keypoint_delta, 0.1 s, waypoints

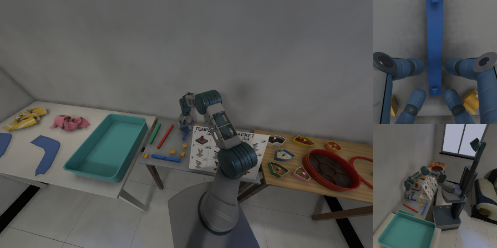R -3 778 659, 1 100 0, -55 0 83, 45, tips 0 -32 158, 32 0 158, 0 32 157, -32 0 158. Base. Head -15 48. Camera 1552, 0 74 67, 100 0 0

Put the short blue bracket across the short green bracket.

R500504499503501499497500506t500500501i500500500m500501501r500500500 B500500500 E503500
